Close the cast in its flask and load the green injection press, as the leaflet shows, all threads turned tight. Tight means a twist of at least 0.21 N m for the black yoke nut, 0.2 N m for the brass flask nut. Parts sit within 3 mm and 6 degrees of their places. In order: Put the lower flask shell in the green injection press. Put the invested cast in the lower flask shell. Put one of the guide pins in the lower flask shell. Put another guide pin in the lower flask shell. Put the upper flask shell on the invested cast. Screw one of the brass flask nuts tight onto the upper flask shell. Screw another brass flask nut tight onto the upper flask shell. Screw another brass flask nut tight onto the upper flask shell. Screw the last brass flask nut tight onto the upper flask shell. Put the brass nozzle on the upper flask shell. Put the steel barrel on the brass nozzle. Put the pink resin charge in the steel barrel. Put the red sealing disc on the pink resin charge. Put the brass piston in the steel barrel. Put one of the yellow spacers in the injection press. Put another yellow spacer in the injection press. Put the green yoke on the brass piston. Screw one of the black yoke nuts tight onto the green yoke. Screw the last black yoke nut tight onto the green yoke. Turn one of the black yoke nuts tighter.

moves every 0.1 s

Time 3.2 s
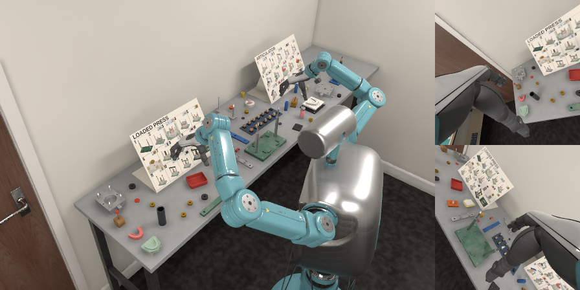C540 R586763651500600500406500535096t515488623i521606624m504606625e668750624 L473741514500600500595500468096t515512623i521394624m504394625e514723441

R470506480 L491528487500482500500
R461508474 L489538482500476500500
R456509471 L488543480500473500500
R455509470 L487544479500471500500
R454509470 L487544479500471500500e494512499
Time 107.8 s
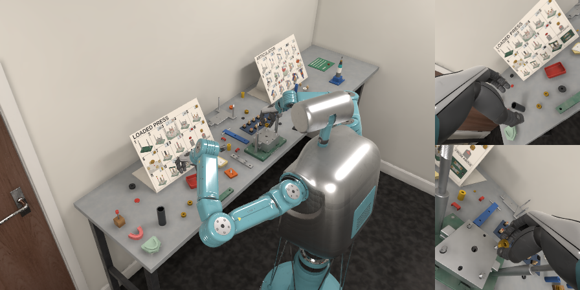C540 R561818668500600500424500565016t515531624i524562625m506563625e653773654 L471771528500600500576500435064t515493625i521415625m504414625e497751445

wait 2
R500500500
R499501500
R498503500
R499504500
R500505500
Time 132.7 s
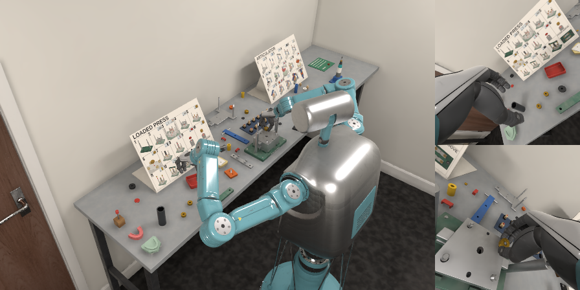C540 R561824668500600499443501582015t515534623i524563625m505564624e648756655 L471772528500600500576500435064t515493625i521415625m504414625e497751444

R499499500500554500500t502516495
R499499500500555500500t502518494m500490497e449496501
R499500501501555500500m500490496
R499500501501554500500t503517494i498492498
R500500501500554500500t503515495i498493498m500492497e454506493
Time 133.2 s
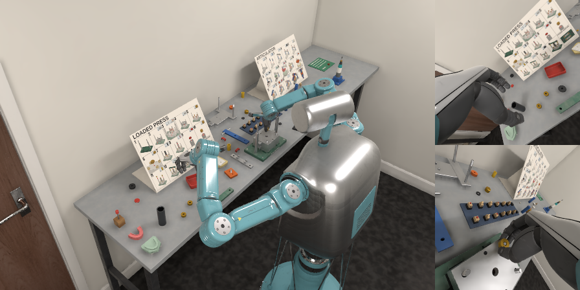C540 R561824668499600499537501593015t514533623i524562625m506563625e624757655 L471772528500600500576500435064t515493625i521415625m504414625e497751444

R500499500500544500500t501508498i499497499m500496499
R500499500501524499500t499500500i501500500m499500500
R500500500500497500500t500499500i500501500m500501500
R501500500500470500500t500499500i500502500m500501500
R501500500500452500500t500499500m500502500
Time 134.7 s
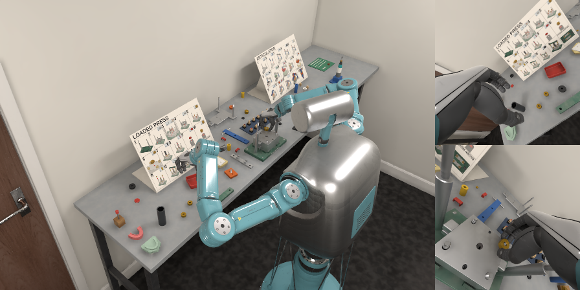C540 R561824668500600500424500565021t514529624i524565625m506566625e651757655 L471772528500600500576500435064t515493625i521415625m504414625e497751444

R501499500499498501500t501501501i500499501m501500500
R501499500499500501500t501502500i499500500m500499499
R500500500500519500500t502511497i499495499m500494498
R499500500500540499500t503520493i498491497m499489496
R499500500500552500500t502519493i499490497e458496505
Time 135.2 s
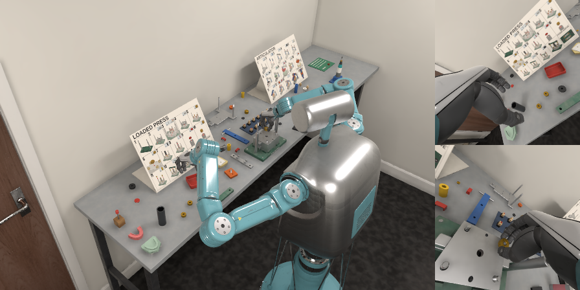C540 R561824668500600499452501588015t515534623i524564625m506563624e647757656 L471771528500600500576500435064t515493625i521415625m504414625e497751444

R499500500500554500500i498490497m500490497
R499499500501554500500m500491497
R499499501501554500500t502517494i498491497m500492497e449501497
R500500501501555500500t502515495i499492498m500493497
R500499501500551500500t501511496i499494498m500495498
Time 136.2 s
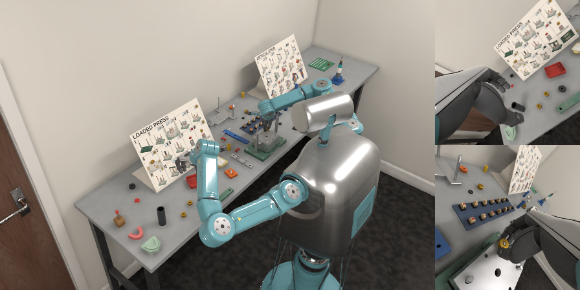C540 R561823668499600500531501595020t515531624i524565625m506565625e621757655 L471772528500600500576500435064t515493625i521415625m504414625e497751445

R501500500500446500500e548495505
R501500500500445500500
R501500500500445500500i500499500e552499499
R501500500500445500500
R501500500500449501500t500498501i500498500m501497500
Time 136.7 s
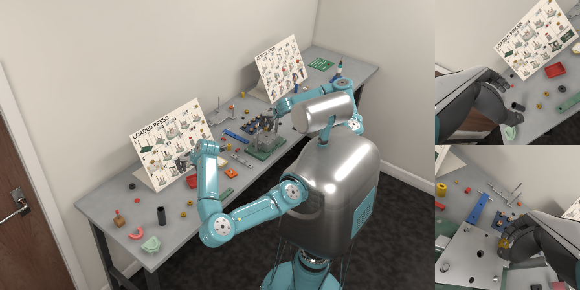C540 R562824668501600500438501578020t515531624i523566625m506566625e646757656 L471771528500600501576500435064t515493625i521415625m504414625e497752445

R501499500500466501500t501503499m501498499
R500500500500488501500t502514496i499492498m500493497
R499500500499516500500t503524492i498487496m499489495e489495502
R499500499499540500500
R499500500500552500500i499488496m500490496
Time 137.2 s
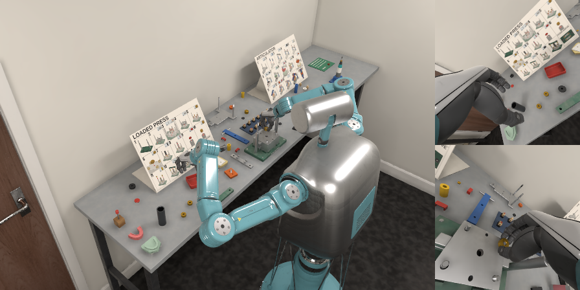C540 R562824668500600499451501587014t515534623i524565625m506563624e647756656 L471771528500600500576500435064t515493625i521415625m504414625e497752445

R499500500501555500500t502518493
R499499500501555500500t502516494i499490497m500492497e448499500
R499499501501555500500t503514496i498491498m499493498
R499499501501555500500t505513496i498493498m499494498
R499500501500552500500t505509498i499496499m500496499e458506493
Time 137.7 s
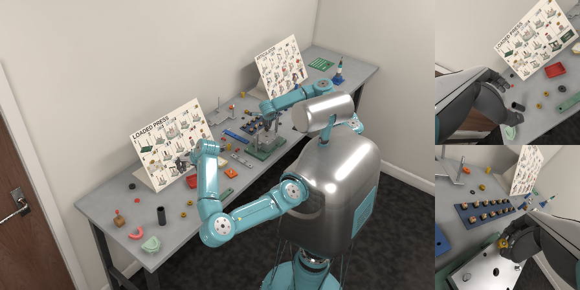C540 R561823668499600500545500589013t510534623i525563625m506561624e622758655 L471771528500600500576500435064t515493625i521415625m504414625e497751445

R498500500500536500500t503503499i500499499m501500500
R499500500500514500500t503500500i500501500m501503500
R500500501500484500500t503499500i500501500m500502500
R501500501500460500500t501498500i500502500m500502500
R501500500500448500500m500502500e540491506
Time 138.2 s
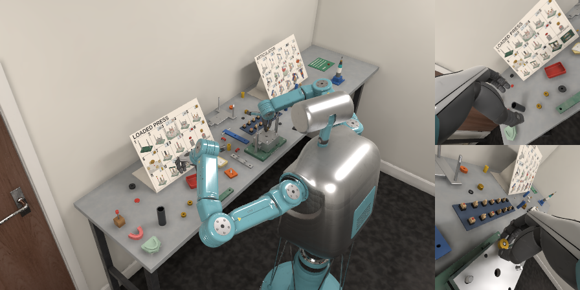C540 R561823668499600500530500595020t511530623i525565625m506565625e621758655 L471771528500600501576500435064t515493625i521415625m504414625e497751445

R501500500500446500500i500501500
R501500499500446500500
R501500499500446500500t500499500m500499500
R501500500500446500500t501498500i499500500m500499500e547502496
R501500501500449500500t504500501i499498500m500501501
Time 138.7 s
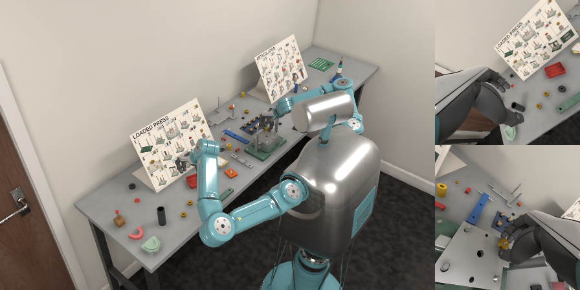C540 R562824668501600500438500578022t512529623i525566625m506566625e646757656 L471772528500600500576500435064t515493625i521415625m504414625e497751445

R501500501500466501500t504502500m500499500
R500500501500488501500t503513497i498493498m500494498
R500500500499517500500t503524491i498488496m499489495
R499500500499541500500t503524491i498487496m499489496e472496505
R499500500500552500500t503515495i499491498m500494498
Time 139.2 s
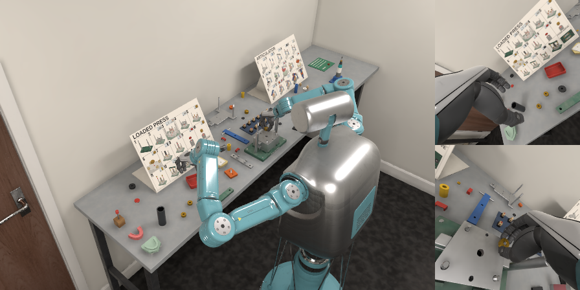C540 R561824668500600499452501587014t514534623i524564625m506563624e647757656 L471772528500600500576500435064t515493625i521415625m504414625e497752445

R499499500501554500500t503513495
R499499501501555500500t504515494i498492497e448499500
R499500501500555500500
R499499500500555500500t507516495
R498499501500551500500t507511497i499495499m500497499e458506493
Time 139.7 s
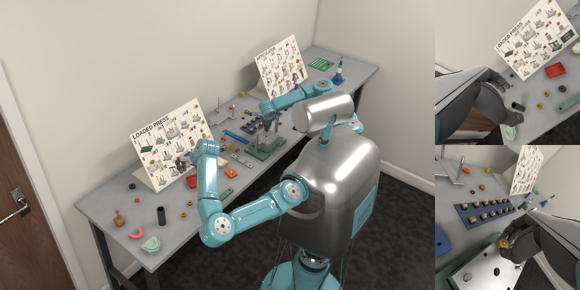C540 R561824668499600500545501589014t511534623i524563625m506563624e622758655 L471772528500600500576500435064t515493625i521415625m504414625e497751445

R499499501500535499500t503504500i499498500m500499500
R500500500500517499500t499499500i499500500m500501500
Rt499499500i500501500m500501500
Rt500499500m500502500
R500500500m500501500
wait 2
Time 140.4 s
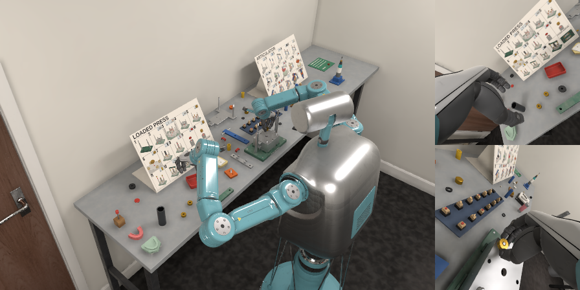C540 R561823668500600500565500576019t510531623i524565625m507565624e615759654 L471771528500600500576500435064t515493625i521415625m504414625e497752445

Li500499500
Lt500504500i501494501m500497501
Lt500511500i502488501m501490501
Lt500517499i502483499m502484500
Lt500515498i502489499m502484499
Li501493498
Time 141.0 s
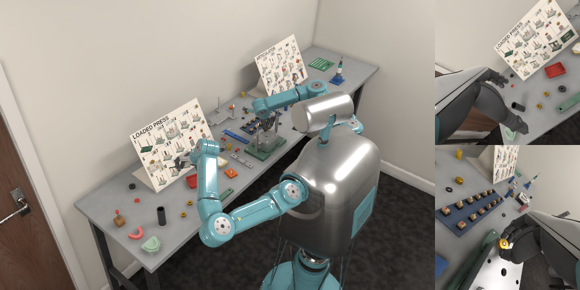C540 R561823668500600500565500576019t510531623i524565625m507565624e615759654 L471771528500600500576500435096t515510624i524396625m506397625e497752445

hold
Lm500498500
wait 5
Rt500498500i500502500m500502500
hold
Rm500501500
Rt502497500i500502500m500501500
R500496500t504496501m500501501 L499504501500499500500t500490501i500502499m500506500
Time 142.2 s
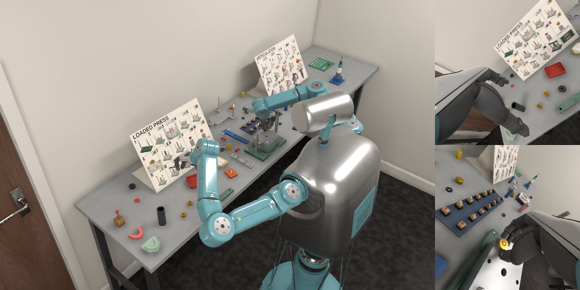C540 R561823668500600500565500576024t511528623i524567625m507567624e615759654 L471772528500600500576500435096t515512623i523399626m506394625e497752445

R500487500m500502501e500486499 L498512502500497500500t500484501i500508499m500511500
R500479500500494500500t503498501e506480500 L496524503500494500500t500484501i500510500m500512500
R500474500500481500500i499501500e517479502 L493537505500490500500t500486500i501511499m500512500
R502474500500471500500t501499500e525481503 L491547507500487500500t500486500i500512500m500512500
R502473499500467500500 L491550508500486500500t500487500i500512500m500512500
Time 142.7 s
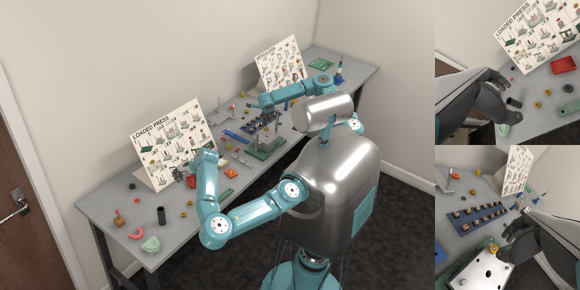C540 R561812668500600500540500592029t515525624i524569625m507569625e621750654 L468789531500600500586500448058t515488624i524416625m506413625e496754445

R503474499500467500500 L491551508500486500500t500488500i500513500m500512500
R504474499500467500500 L490552508500486500500t500497500i500511500m500512500
R505474498500467500500 L490552508500486501500t500498500i500505500m500506500
R507474498500467500500 L490552508500486501500t500498500i500503500m500505500
R509475498500467500500 L492549507500487500500m500503500
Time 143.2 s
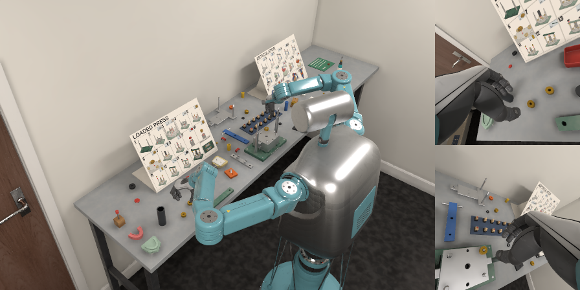C540 R564798667499600500480500598029t515525624i523569625m507569625e640746655 L462816535500600500596500472038t515480624i524427625m506426625e491758453

R510475497500467500500 L493543505500489500500t500499500m500501500e490508519
R512476496500467499500 L496534503500491501500t500493499i500505499m500504499e492505516
R514477496500466499500 L498524502t500499500i500501500m500501500
R518477495499470500500 L499514501t500494499i500503500m500503499
R525474492499478500500 L500506500t500502501i500498501m500499501
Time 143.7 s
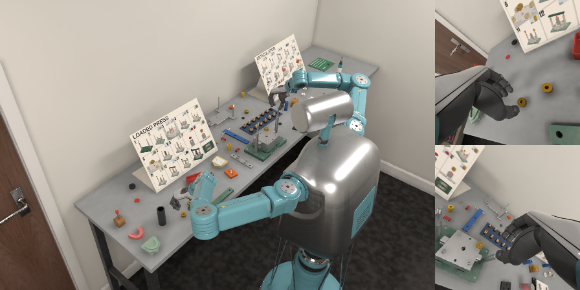C540 R572785665499600500431500572029t515525624i523569625m507569625e660749652 L461830536500600500598500482030t515475624i524431625m506429625e487761461

R530472490500486500500
R532471490
R527474492500498499500 Li500499500
R518480494
R509488497
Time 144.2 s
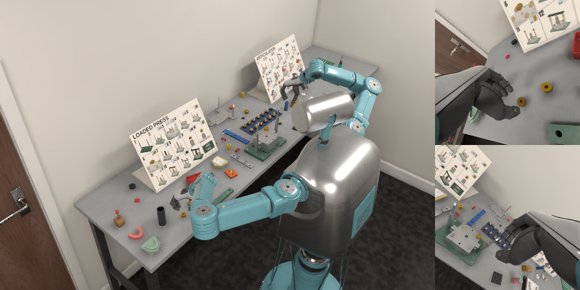C540 R585772661499600500424499565029t515525624i523569625m507569625e671751647 L461830536500600500598500482035t515478625i524428626m506428626e487761461

R503495499
hold
hold
R500500500 L498510501501500499500
L497521503
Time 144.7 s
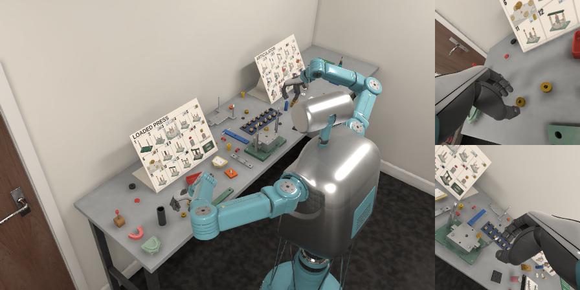C540 R585771661500600500424500565029t515525624i523569625m507569625e671751647 L461833536500600500598500482035t515478625i524428626m506428626e487762461

L497525502
L499521501500499500500
L500515500
L500509501
L500504500
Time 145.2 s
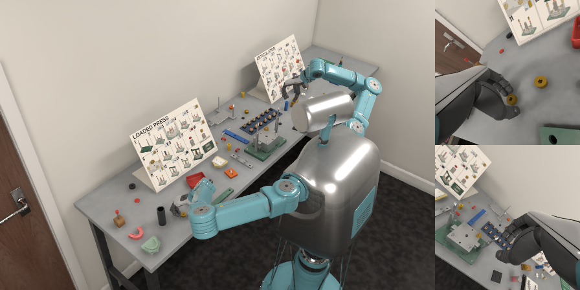C540 R585771661500600500424500565029t515525624i523569625m507569625e671751647 L460841537501600500598500482035t515478625i524428626m506428626e486765464

hold
hold
L500500500t500496500i500504500m500503500
Lt500493500i500506500m500506500
Li500506500
Lt500494500i500506500m500506500
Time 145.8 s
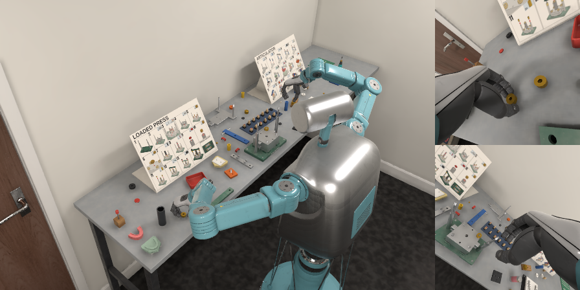C540 R585771661500600500424500565029t515525624i523569625m507569625e671751647 L460842537501600500598500482024t515472625i524434626m506433626e486765464

Lt500495500i500506500m500506500
Lt500495500i500506500m500506500
Lt500500499i500501499m500506499
Lt500495498i499503499m500502499
Lt501489497i499505498m500503498
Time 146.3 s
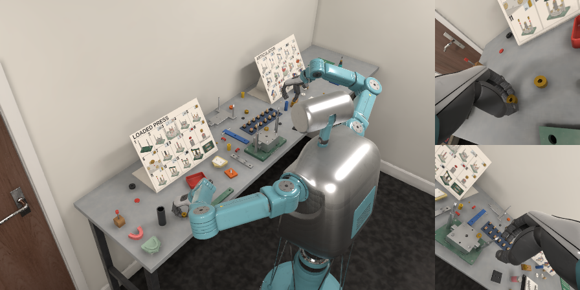C540 R585771661500600500424500565029t515525624i523569625m507569625e671751647 L460841537501600500598500482018t515471625i524438625m506439626e486765464

Lt501487497
Li499506498
Lm500504498
hold
hold
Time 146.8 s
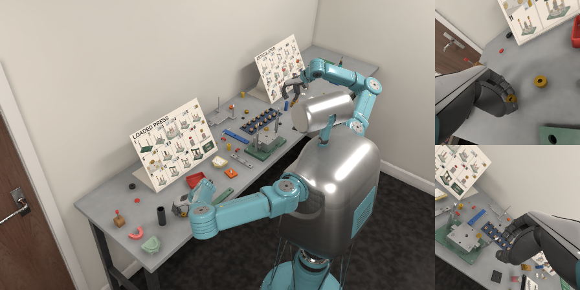C540 R585771661500600500424500565029t515525624i523569625m507569625e671751647 L460842537501600500598500482016t515469624i524438625m506438625e486765464

L500491500t501489497m500505498
L501480500
L502466502500501500500t501488497i499507498e502486494
L505456504e502483495
L512452508500501500500e501484498
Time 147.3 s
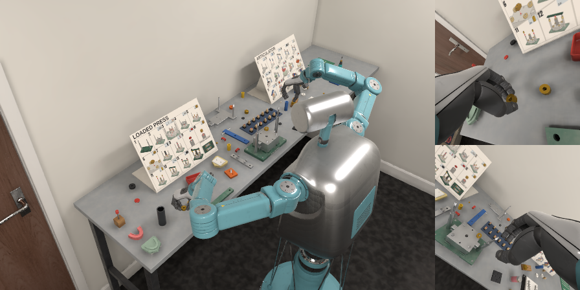C540 R585771661500600500424500565029t515525624i523569625m507569625e672751647 L461829538500600501598500482016t515469625i524438625m506438625e487760462

L519453513e498485506
L527459519500501500500t501486496i498508498m500506498e495484516
L534468524e493483526
L540478528499501500500
L544487530t502486496
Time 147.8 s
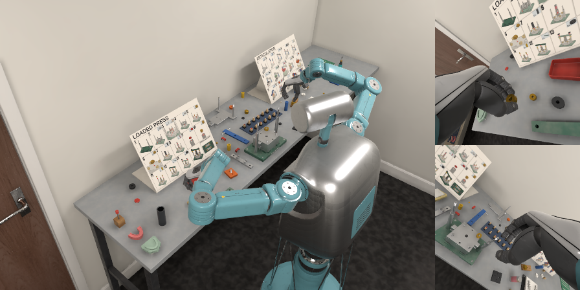C540 R585771660500600500424500565029t515525624i523569625m507569625e672751647 L476809548500600501598500480015t515468625i524438626m507438625e484752471

L545496531500501499500
L545500532e497492553
L545503532500501500500e500492556
L545505531500502500500
L546507531
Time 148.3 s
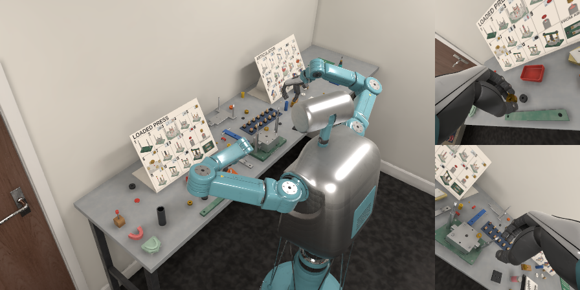C540 R585771661500600500424500565029t515525624i523569625m507569625e672751647 L500809565500600500598500478015t515469625i524438626m507438625e483749500

L545507531500501499500e516495559
L545506531e522486557
L544503531500501500500e529481555
L538500526e526485543
L528497519
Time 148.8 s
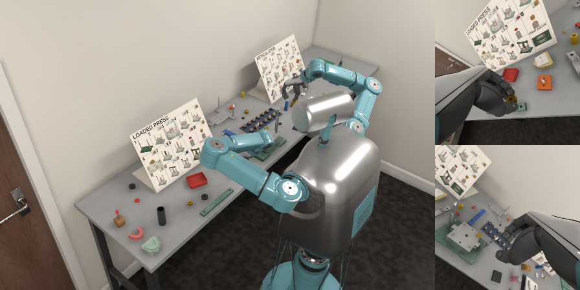C540 R586772661500600500424500565029t515525624i523569625m507569625e671751647 L522812580500600500597500477015t515469625i524438626m507438625e494743529

L515496510
L505498503
hold
hold
hold
hold
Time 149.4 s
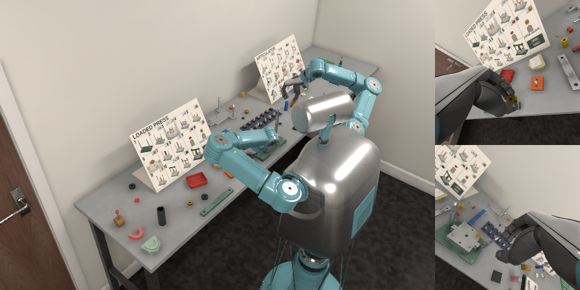C540 R585771661500600500424500565029t515525624i523569625m507569625e671751647 L526811583501600500597500477015t515469625i524438626m507438625e497743532

hold
hold
L499501499
hold
L500500500
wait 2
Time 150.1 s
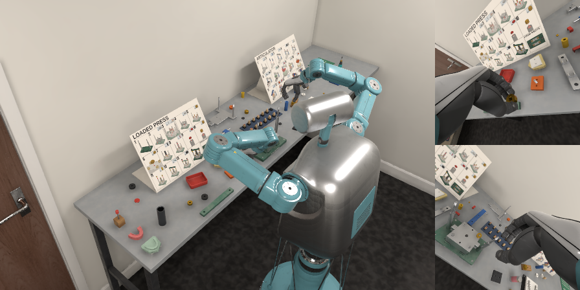C540 R585771661500600500424500565029t515525624i523569625m507569625e671751647 L526811583501600500597499477015t515469625i524438626m507438625e497743532

B500497500
B500489500
B501476500
B501464500
B501453500
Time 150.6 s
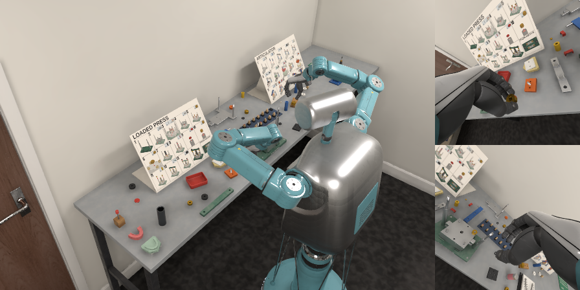C540 R591771667500600500424500565029t515525624i523569625m507569625e677751654 L532811590501600500597499477015t515469625i524438626m507438625e503743539

B502445500
B502440500
B502437499
B502437499
B502440500
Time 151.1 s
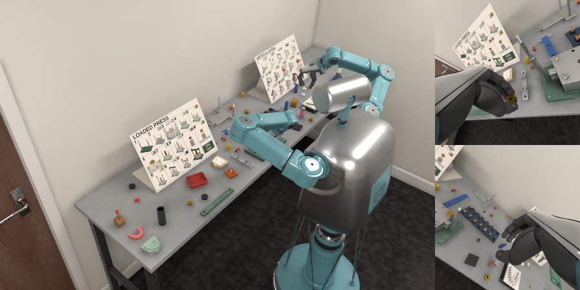C540 R612771693500600500424500565029t515525624i523569625m507569625e698751679 L553811616500600500597500477015t515469625i524438626m507438625e524743565

B501445500
B501452500
B501462500
B501473500
R498499498500500500500 B501485500
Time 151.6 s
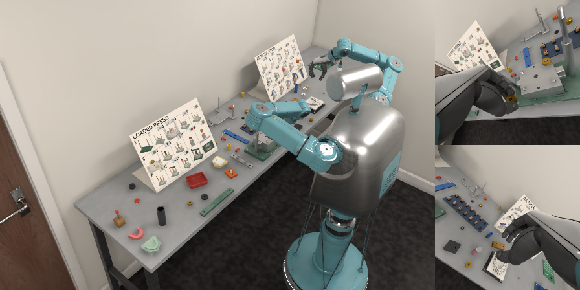C540 R628772713500600500424500565029t515525624i523569625m507569625e714751698 L569811635500600500597500477015t515469625i524438626m507438625e539743584

hold
hold
hold
hold
hold
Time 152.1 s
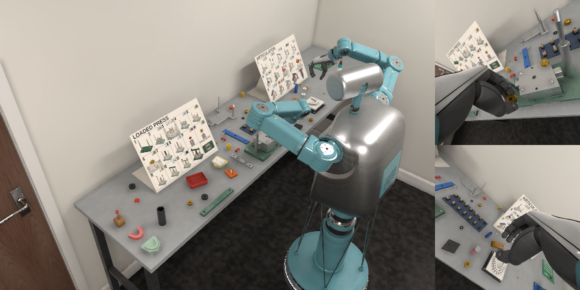C540 R628771713500600500424500565029t515525624i523569625m507569625e714751699 L569811635501600500597500477015t515469625i524438626m507438625e539743585

hold
R500500500
hold
hold
hold
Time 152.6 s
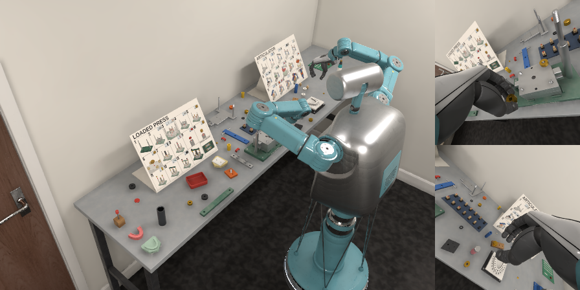C540 R628771713500600500424500565029t515525624i523569625m507569625e714751699 L569811635501600500597500477015t515469625i524438626m507438625e540743585

L495501504
L489502509
L482504515500501500500
L478507518
L483512514
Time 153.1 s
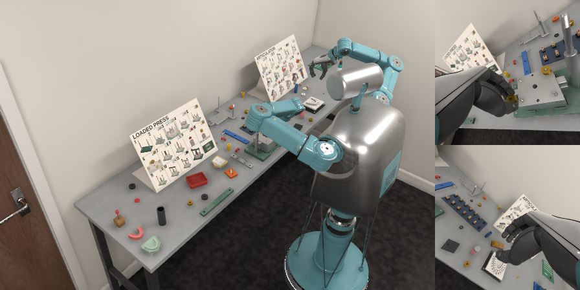C540 R628771713500600500424500565029t515525624i523569625m507569625e714751699 L561813642501600500597499476015t515469625i524438626m507438625e538745584

L491515507
L497513503
L499509501
L500505500
hold
